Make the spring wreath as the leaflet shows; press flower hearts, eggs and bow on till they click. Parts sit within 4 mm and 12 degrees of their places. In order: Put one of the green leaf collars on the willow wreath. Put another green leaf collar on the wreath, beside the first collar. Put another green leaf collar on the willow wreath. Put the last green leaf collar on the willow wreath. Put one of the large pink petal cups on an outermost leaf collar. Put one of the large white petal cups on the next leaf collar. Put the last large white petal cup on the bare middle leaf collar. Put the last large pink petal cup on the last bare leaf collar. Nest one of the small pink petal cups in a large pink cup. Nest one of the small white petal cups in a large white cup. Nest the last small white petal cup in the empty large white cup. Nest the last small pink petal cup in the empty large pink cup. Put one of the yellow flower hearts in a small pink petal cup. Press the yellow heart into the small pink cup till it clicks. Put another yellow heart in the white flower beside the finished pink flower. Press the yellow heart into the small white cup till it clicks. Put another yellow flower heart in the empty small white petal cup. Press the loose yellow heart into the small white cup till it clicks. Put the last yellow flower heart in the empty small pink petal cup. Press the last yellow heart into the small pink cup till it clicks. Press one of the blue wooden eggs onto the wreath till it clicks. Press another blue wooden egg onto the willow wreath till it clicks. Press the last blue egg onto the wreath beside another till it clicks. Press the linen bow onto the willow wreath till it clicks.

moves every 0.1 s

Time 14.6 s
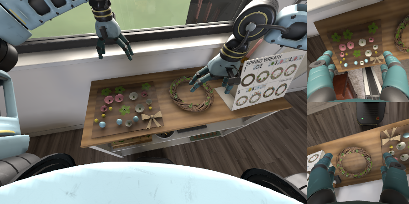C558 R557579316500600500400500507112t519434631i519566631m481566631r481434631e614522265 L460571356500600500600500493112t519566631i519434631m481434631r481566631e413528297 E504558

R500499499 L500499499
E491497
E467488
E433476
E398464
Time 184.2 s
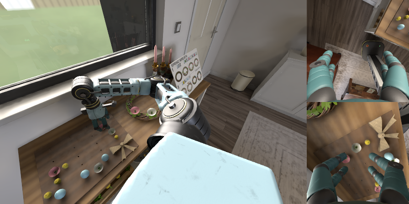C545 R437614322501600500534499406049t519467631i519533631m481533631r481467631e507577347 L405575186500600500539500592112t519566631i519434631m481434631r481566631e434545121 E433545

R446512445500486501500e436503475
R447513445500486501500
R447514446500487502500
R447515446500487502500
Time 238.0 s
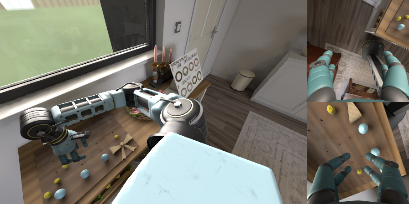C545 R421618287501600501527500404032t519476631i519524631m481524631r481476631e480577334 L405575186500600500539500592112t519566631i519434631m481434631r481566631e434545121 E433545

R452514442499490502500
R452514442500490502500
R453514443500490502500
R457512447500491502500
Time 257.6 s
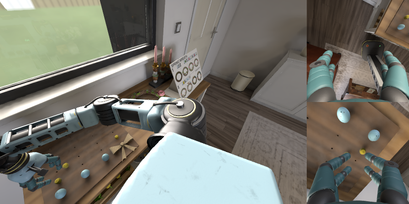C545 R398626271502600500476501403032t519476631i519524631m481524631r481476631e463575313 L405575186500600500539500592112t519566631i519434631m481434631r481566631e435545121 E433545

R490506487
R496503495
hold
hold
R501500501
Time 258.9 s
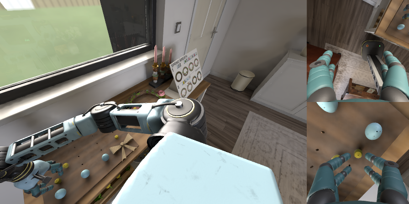C545 R395637269501600500476500403032t519476631i519524631m481524631r481476631e461578307 L405575186500600500539500592112t519566631i519434631m481434631r481566631e435545121 E433545

R502507500
hold
hold
hold
Rt500505500i500495500m500495500r500505500
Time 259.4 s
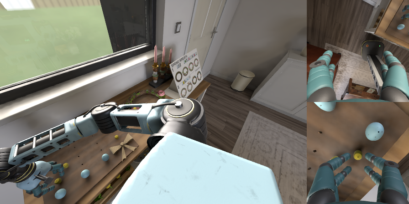C545 R395638269500600500476500403032t519476631i519524631m481524631r481476631e462579307 L405575186500600500539500592112t519566631i519434631m481434631r481566631e434545121 E433545

hold
Rt500505500m500494500
Rt500505500i500495500m500494500r500505500
Rt500505500i500495500m500494500r500504500
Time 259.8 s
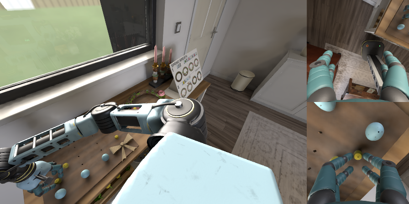C545 R395638269500600500476500403019t519483631i519518631m481517631r481482631e462579307 L405575186500600500539500592112t519566631i519434631m481434631r481566631e434545121 E433545

Rt500505500i500495500m500494500r500504500
Rt500500499i500501500m500494500r500504500
Rt500499500m500494500r500504501
R501500501m500494500r500504501
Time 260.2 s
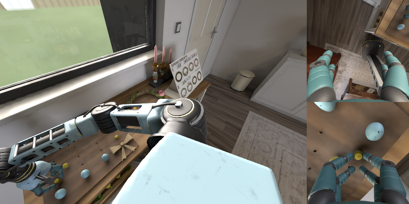C545 R395638269500600500476500403020t519483631i519519631m481510631r481486631e462579307 L405575186500600500539500592112t519566631i519434631m481434631r481566631e434545121 E433545

Ri500499500m500494500r500505500
Rm500495500r500506500
Rr500506500
Rr500506500
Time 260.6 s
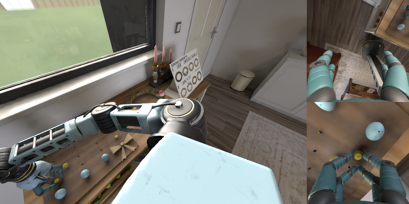C545 R395638269500600500476500403020t519483632i519518632m481506632r481492632e462579307 L405575186500600500539500592112t519566631i519434631m481434631r481566631e434545121 E433545

Rt500504499i500495499m500495498r500504498
Rt500508497i500489496m500490495r500509495
Rt500511496i500485494m500485492r500513492
R501498500
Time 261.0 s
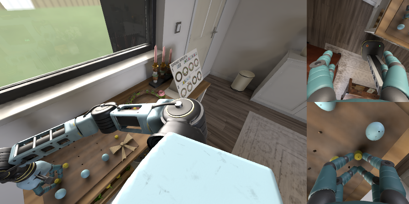C545 R395638269500600500476500403015t519485631i519516631m481504631r481493631e462579307 L405575186500600500539500592112t519566631i519434631m481434631r481566631e435545121 E433545

R501493500r500512494
R501485500t500508497
R502473500
R502464501
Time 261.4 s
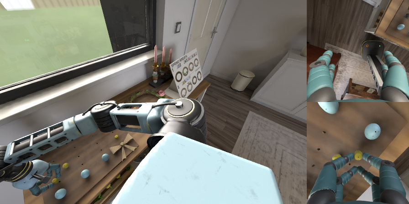C545 R395633269500600500476500403015t519485631i519516631m481504631r481493631e461578308 L405575186500600500539500592112t519566631i519434631m481434631r481566631e435545121 E433545

R501463501
R501469501
R501480501
hold
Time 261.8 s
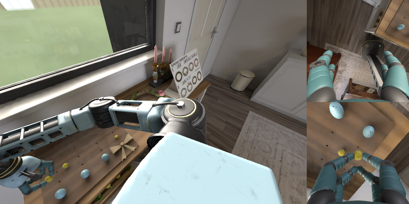C545 R395624269500600500476500403015t519485631i519516631m481504631r481493631e461574309 L405575186500600500539500592112t519566631i519434631m481434631r481566631e434545121 E433545

hold
hold
hold
R510497508
R520494517
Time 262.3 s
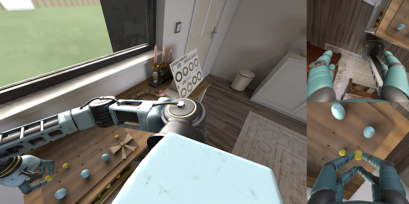C545 R396624270500600500476500403015t519485631i519516631m481504631r481493631e461574310 L405575186500600500539500592112t519566631i519434631m481434631r481566631e435545121 E433545

R534490531
R545488542
R553487550
R557487553
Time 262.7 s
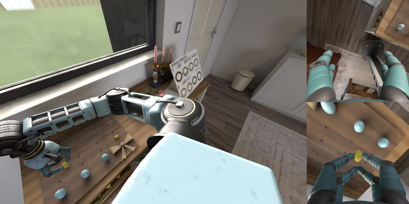C545 R409620282499600500476500403015t519485631i519516631m481504631r481493631e470575324 L405575186500600500539500592112t519566631i519434631m481434631r481566631e434545121 E433545

R558489554
R559492554
R559495555
R559498555
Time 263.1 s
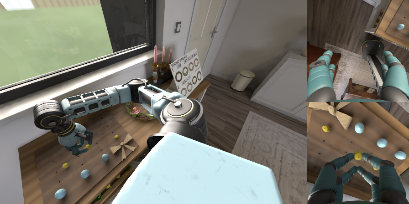C545 R427617299499600500476500403015t519485631i519516631m481504631r481493631e488575340 L405575186500600500539500592112t519566631i519434631m481434631r481566631e434545121 E433545

R559499555
R559500554
R559499554
R559499554
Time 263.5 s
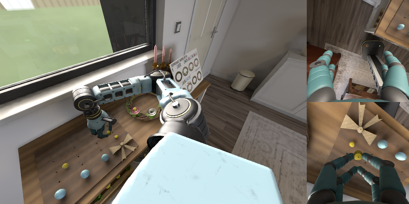C545 R445617316499600500476500403015t519485631i519516631m481504631r481493631e510570350 L405575186500600500539500592112t519566631i519434631m481434631r481566631e434545120 E433545

R559499555
R559500555
R559500555
R558499554
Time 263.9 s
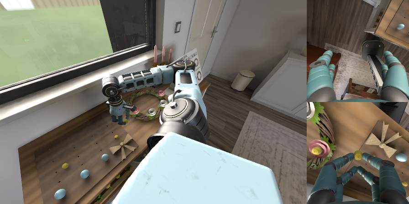C545 R463618333500600500476500403015t519485631i519516631m481504631r481493631e535559351 L404575186500600500539500592112t519566631i519434631m481434631r481566631e434545120 E433545

R558499553
R557499552
R554499549e544466475
R548499544e535474477
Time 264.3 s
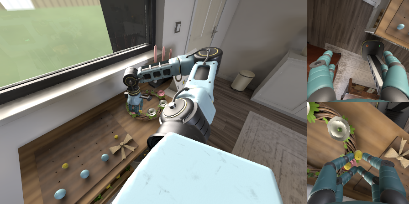C545 R480617349500600500476499403015t519485631i519516631m481504631r481493631e553545344 L404575186500600500539500592112t519566631i519434631m481434631r481566631e434545121 E433545

R537498534
R527499524
R516499514
hold
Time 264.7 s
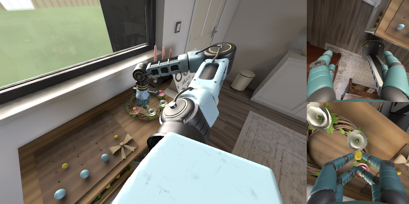C545 R488617357500600500476500403015t519485631i519516631m481504631r481493631e559540339 L404575186500600500539500592112t519566631i519434631m481434631r481566631e434545121 E433545

hold
hold
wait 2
R508502498
R516504496
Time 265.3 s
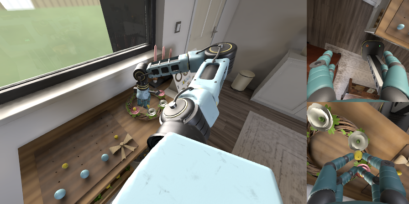C545 R489617358500600500476500403015t519485631i519516631m481504631r481493631e560540339 L404575186500600500539500592112t519566631i519434631m481434631r481566631e434545121 E433545

R519507495
R518510495
R511511497
R506511498
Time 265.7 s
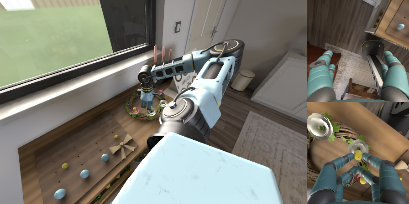C545 R494620357500600500476500403015t519485631i519516631m481504631r481493631e562537336 L404575186500600500539500592112t519566631i519434631m481434631r481566631e433545121 E433545

R503510499
R501509500
R501507500
hold
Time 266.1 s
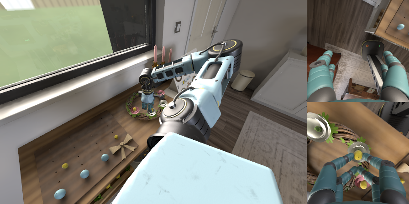C545 R495623356500600500476500403015t519485631i519516631m481504631r481493631e562537337 L404575186500600500539500592112t519566631i519434631m481434631r481566631e434545121 E433545

R501501499
hold
hold
Rt500504499i500493498m500493497r500506497
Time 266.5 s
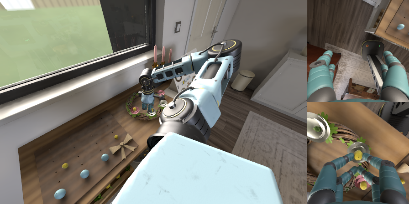C545 R495624356500600500476500403015t519485631i519516631m481504631r481493631e562537337 L404575186500600500539500592112t519566631i519434631m481434631r481566631e434545121 E433545

Rt500501500i500501500m500501500r500501500
Rt500498500i500502500m500502500r500498500
Rt500496500i500504500m500504500r500496500
Rt500494500i500505500m500510500r500490500
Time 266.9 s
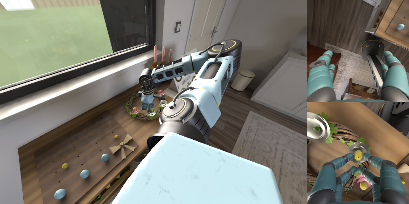C545 R495624356500600500476500403021t519482631i519519631m481507631r481490631e562537337 L404575186500600500539500592112t519566631i519434631m481434631r481566631e434545121 E433545

Rt500494500m500512500
Rt500497500r500493500
Rt500501500i500499500m500506500r500496500
R501498499t500503500i500496500
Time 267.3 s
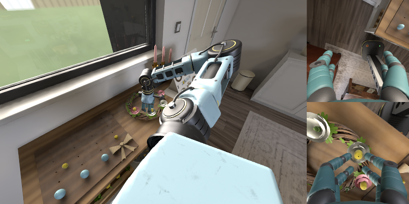C545 R495624356500600500476500403027t519479631i519522631m481518631r481482631e562537337 L404575186500600500539500592112t519566631i519434631m481434631r481566631e434545121 E433545

R501496499
R501492499
R501489499i500499500
R501489499
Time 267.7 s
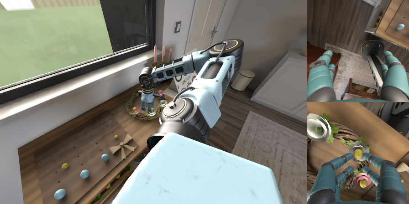C545 R495621356500600500476500403022t519481631i519519631m481519631r481481631e562537336 L404575186500600500539500592112t519566631i519434631m481434631r481566631e434545121 E433545

R501492499
hold
hold
hold
Rt500504500i500495500m500495500r500505500
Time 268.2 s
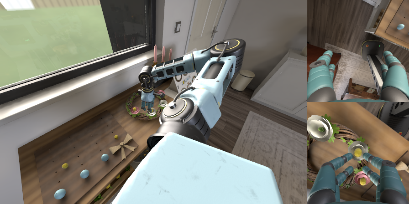C545 R495620356500600500476500403022t519481631i519519631m481519631r481481631e563537336 L404575186500600500539500592112t519566631i519434631m481434631r481566631e434545121 E433545

hold
Rt500504500i500495500m500495500r500505500
Rt500504500i500495500m500495500r500505500
Rt500504500i500495500m500495500r500505500
